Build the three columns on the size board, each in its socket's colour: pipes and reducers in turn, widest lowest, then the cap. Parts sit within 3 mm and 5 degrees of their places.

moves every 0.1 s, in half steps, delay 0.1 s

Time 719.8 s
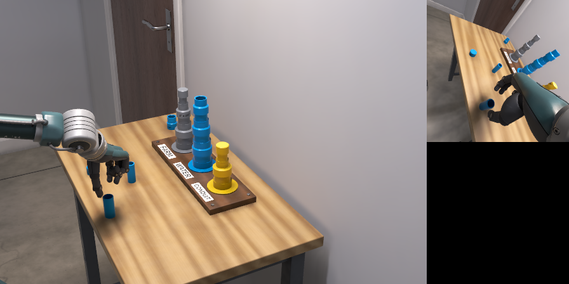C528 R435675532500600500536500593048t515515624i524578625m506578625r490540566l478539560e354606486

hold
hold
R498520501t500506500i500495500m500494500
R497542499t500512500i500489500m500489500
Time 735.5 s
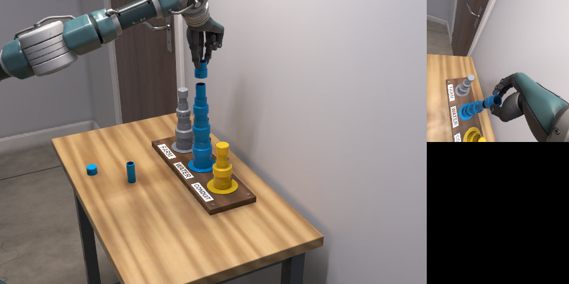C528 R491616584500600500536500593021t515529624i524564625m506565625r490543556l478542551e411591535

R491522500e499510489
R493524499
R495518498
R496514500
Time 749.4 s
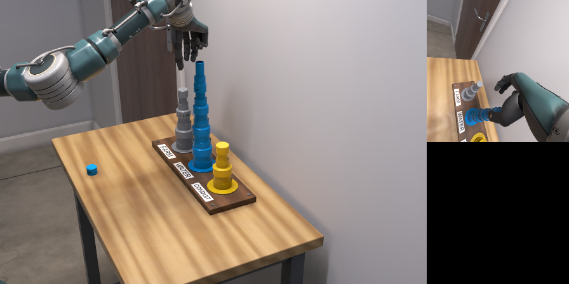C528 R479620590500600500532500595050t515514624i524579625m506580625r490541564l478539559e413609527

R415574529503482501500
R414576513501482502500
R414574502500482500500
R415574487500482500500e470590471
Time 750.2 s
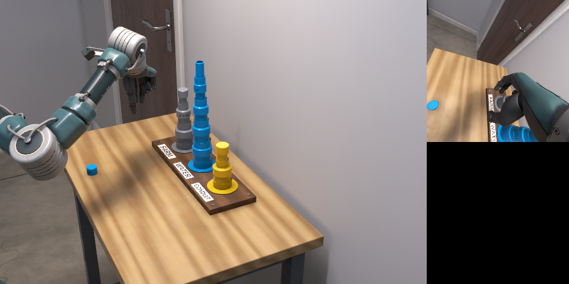C528 R446651592500600500507500600051t515514624i524580626m506580625r490541566l479539560e402645514

R414568468498480501500
R411566476499482503500
R410564481501482502500
R421554489500484500500
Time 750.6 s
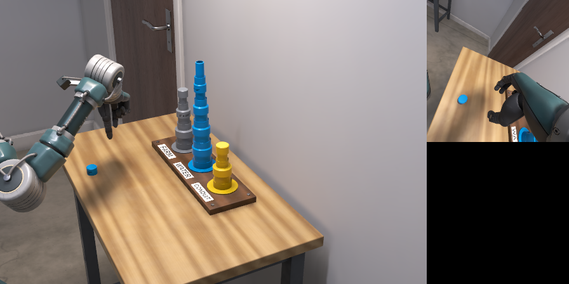C528 R429666585500600500494500600051t515514624i524580626m506580625r490541566l479539560e389662510

R435540495500488500500
R459524500498492501500
R482510501
hold
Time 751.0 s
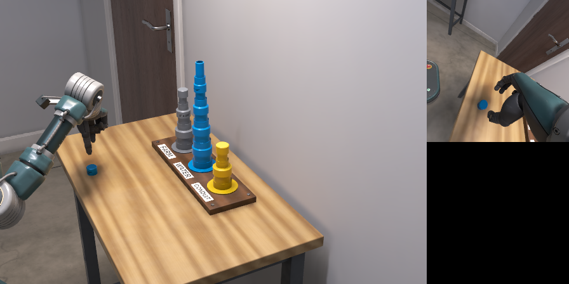C528 R415675583501600500485500599051t515514624i524580626m506580625r490541566l479539560e378671508

hold
hold
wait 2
R501500502
hold
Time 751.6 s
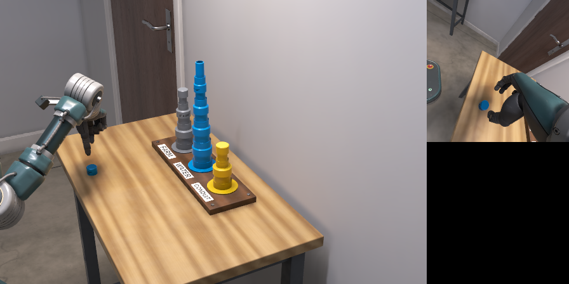C528 R415675584500600500484500599051t515514624i524580626m506580625r490541566l479539560e378671508

R501500502
hold
hold
R498520501t500504501i500496500m500497500e485504494
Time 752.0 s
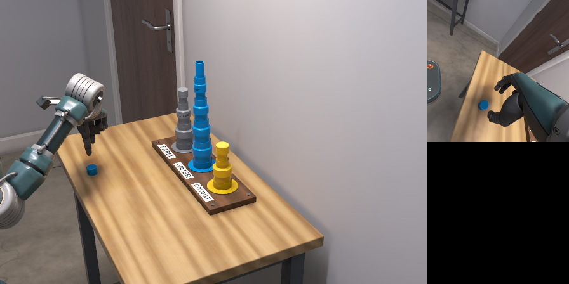C528 R415675584500600500484500599051t515514624i524580626m506580625r490541566l479539560e379671508

R496542500t500509501i500491500m500491500e473512492
R496560500t500512500i500487500m500488500e465520494
R497566499t500512500i500487500m500488500e463522495
R497560499t500503499i500497499m500498499
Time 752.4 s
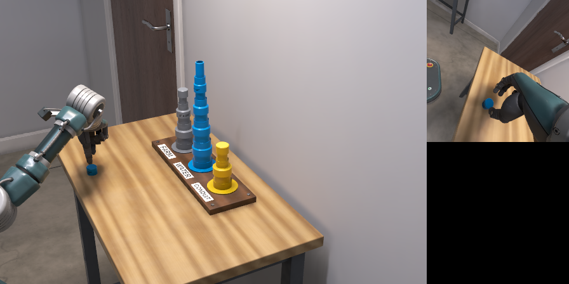C528 R415684584500600500484500599031t515524625i524569626m506570625r490541566l479539560e374673507

R497544499t501513497i499493498m500494498r500500498l500500498
R498524501502500499500t500503500i500498500m500497500r500499500l501500500
Rt500505499i499496500m500497500
R498502501t501516495i499491497m500492497r500500498l500500499
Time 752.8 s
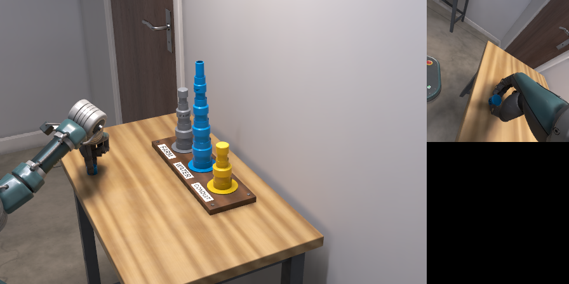C528 R415692583500600500484500599023t515528624i524565626m506566625r490540565l479539559e369675507

Rt503527490i498487495m499488495l500500497
Rt502523492i498489496m500490496r500500497
Ri498488496m500489496r500500497l501501498
Ri498488497l501501498
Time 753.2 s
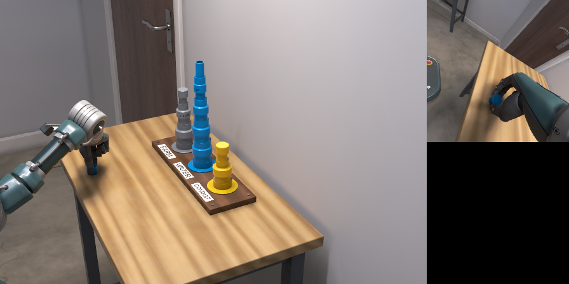C528 R415693583500600500484500599020t515530624i524564625m506565625r490540562l479539556e369676507

Rt502521493i498489497m500490496r500500497l501501498
R498494501t502519494i498490497m499491497r500501497l500500498
R500470500t502517495l500500498
R505442502t501516495i499491497m500492497r500501497l500500498
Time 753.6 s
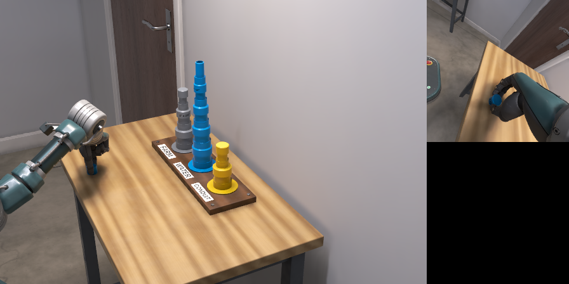C528 R415692583500600500484500599020t515529624i524564625m506565625r490541559l479540554e369676507

R522418502500504500500t501515496l500501498
R538406502498506501500t501515496i499492498m500493498r500501498
R553402500498510501500t501514496l500501499
R562404500500514500500i498493498r500502499
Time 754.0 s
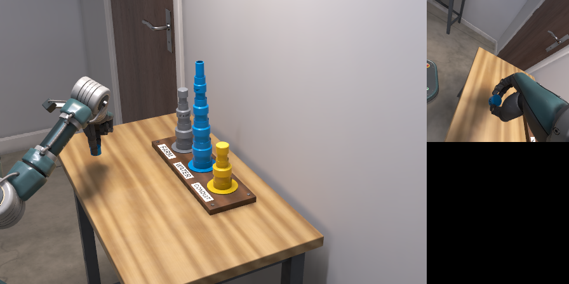C528 R421674583500600500487500599021t515529624i525563625m506565625r490542556l478541552e379670508

R566408500500516500500t502513496m500494498
R567410502500516500500i498493498
R570410502499516498500
R569412501499516498500
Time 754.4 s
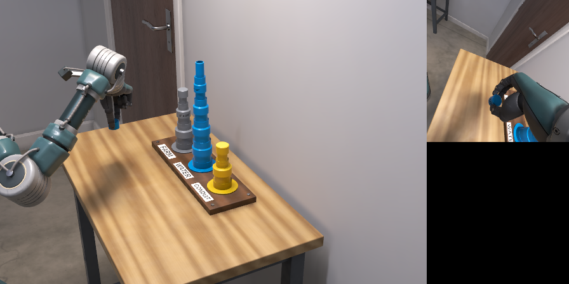C528 R435655583499600501499499600021t515529624i524564625m506565625r490543556l478542551e393658511

R569412501499516498500t501515496i499492498m500493497
R569410501500516500500
R567410502500516500500
R567410502499516498500
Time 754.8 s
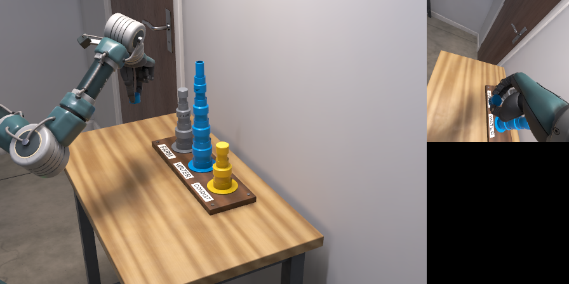C528 R450636583499600500510500599021t515529624i524563626m506565625r490543556l478542551e404642515

R569412501499518498500
R573414501499518498500
R578420500499516498500
R584426499499516498500
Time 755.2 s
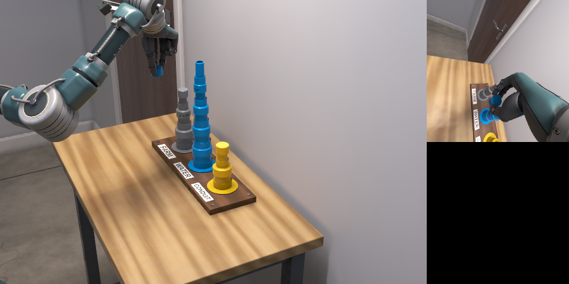C528 R465618584499600500522500598021t515529624i524563626m506565625r490543556l478542551e411622521

R591442500501516497500e519410558
R596458500501516497500
R582478500499512498500
R564488499499510498500t501514497m500494498
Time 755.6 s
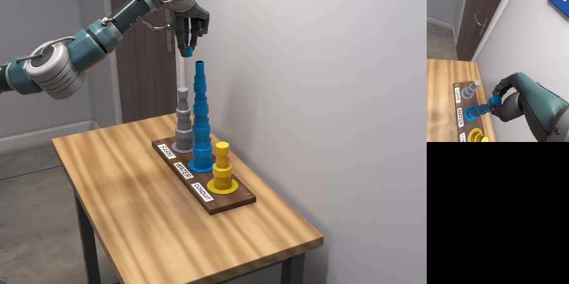C528 R484607584499600501533500594021t515529624i524563626m506565625r490543556l478542551e414603532

R533498498
hold
R496500497t501513496i499493498
Rt501512497i499494498m500495498
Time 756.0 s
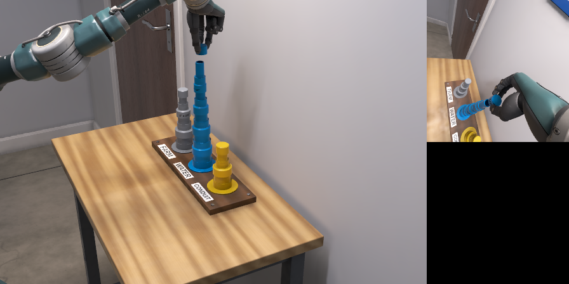C528 R491606584500600500536500593021t515528624i524563626m506565625r490543556l478542551e416596541

Rt500510497
R491508500m500496498
R487514501
R488518500t501512496m500495498
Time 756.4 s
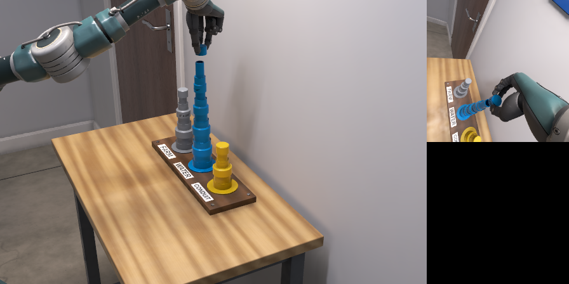C528 R490608584500600500536500593021t515528624i524563625m506565625r490543556l478542551e416596540

R491516500t502514496i498493498m500494498
R494516501t502516496i498492498m500493498
R496514500t502518495i498491497m500492497
R496514500
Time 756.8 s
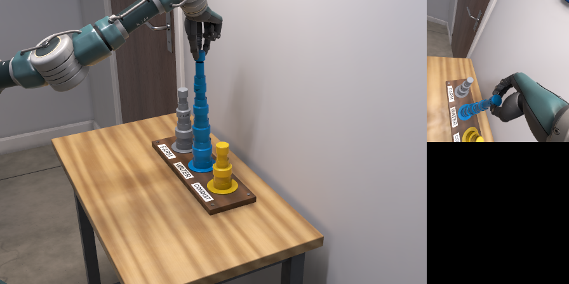C528 R490611584500600500536500593021t515529624i523564625m506565625r490543556l478542551e415600537

R496514497t502517495
R497514499t502516495
R497514499
R498516501
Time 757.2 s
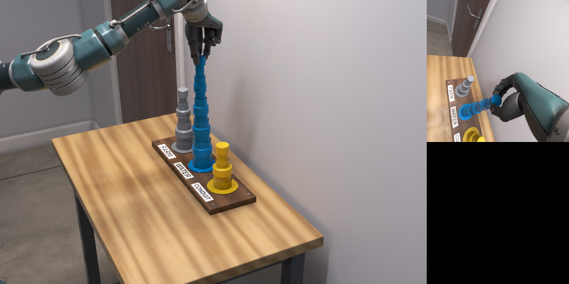C528 R490614584500600500536500593021t515529624i523563625m506565625r490543556l478542551e415602536

R497516499
R497510499
hold
hold
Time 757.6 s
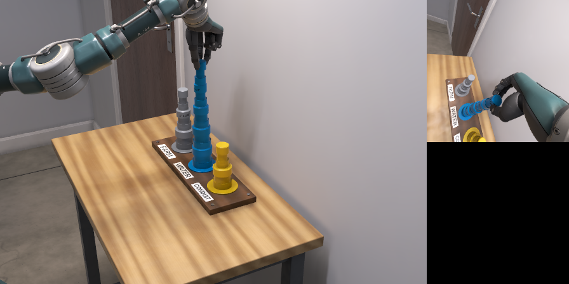C528 R490617584500600500536500593021t515529624i523563625m506565624r490543556l478542551e415603535

Rt501513497i499493498m500494498
Rt500504499i500498499m500498499
Rt500499500i500501500m500501500
Rt500499500i500501500
R496498500t500499500i500502500m500502500
Rt500498500i500502500m500503500
Rt500495500i500507500m500506500r500499501l500499501
Rt500492500i500510500m500508500r500499502l500498504
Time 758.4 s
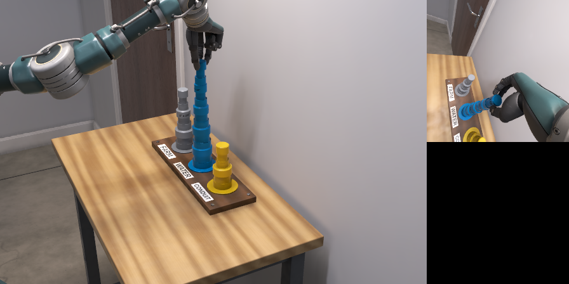C528 R491617584500600500536500593026t515526624i524566625m506568624r490543556l478542551e415603535

Rm500506501r500498506l500499503
Rr500499504l501499505
R495498498r500499507
R492498498l501499504
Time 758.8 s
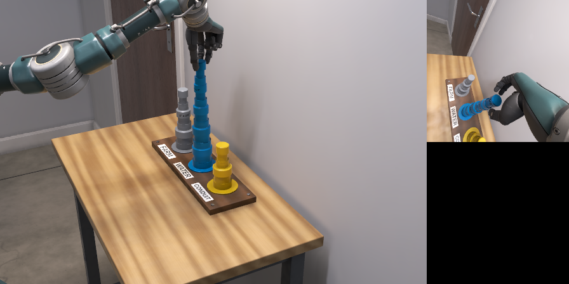C528 R490617584500600500536500593042t514519624i524575625m506575625r490541561l478540555e415603535

Rr500499503l500500502
Rr500500502l500500502
hold
hold
R495472498t500494500i500506500m500506500
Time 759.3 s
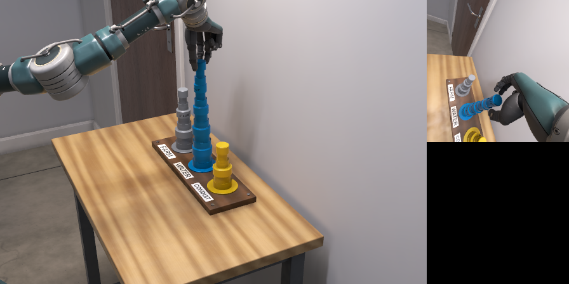C528 R490617584500600500536500593043t515518624i524576625m506575625r490540566l479539559e415604534

R488446495t500492500i500508500m500508500
R456436483m500507500
R425448468
R407464456
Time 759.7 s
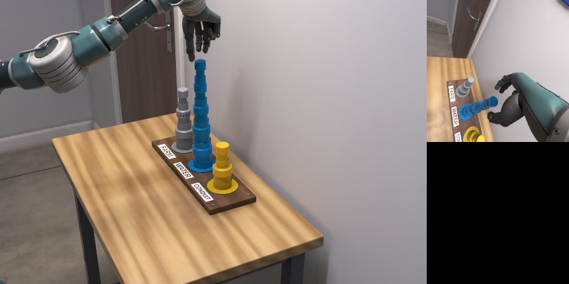C528 R487609583500600500536500593056t514511624i524583625m506583625r490541566l479539560e414601534

R406480454
R418492463
R437496473
R464498485
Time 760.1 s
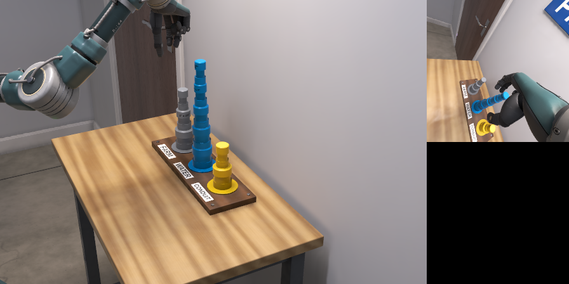C528 R469603574501600501536499593058t514510624i524583625m506583625r490541566l479539560e411612523

hold
hold
hold
hold
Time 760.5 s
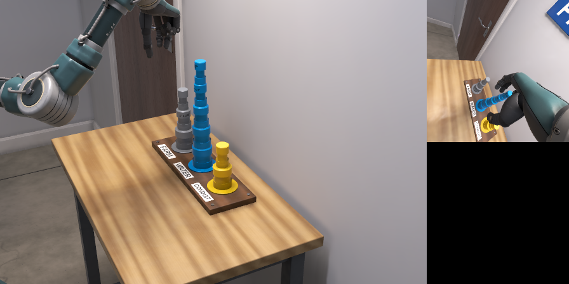C528 R465603572500600500536500593058t514510624i524583625m506583625r490541566l479539560e411615522

R496498500
hold
hold
hold
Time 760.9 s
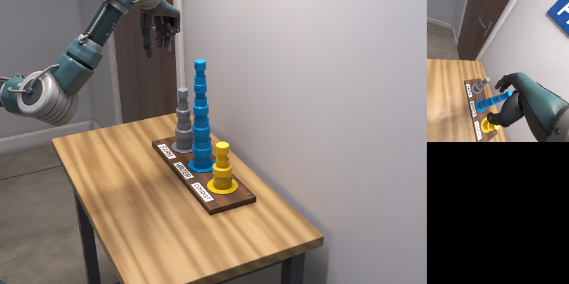C528 R465603572500600500536500593058t514510624i524583625m506583625r490541566l479539560e411615522

hold
hold
hold
hold
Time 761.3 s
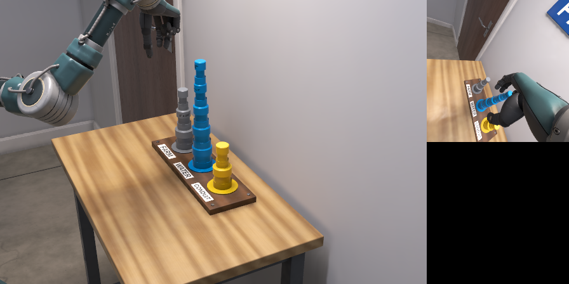C528 R465603572500600500536500593058t514510624i524583625m506583625r490541566l479539560e411615522

done
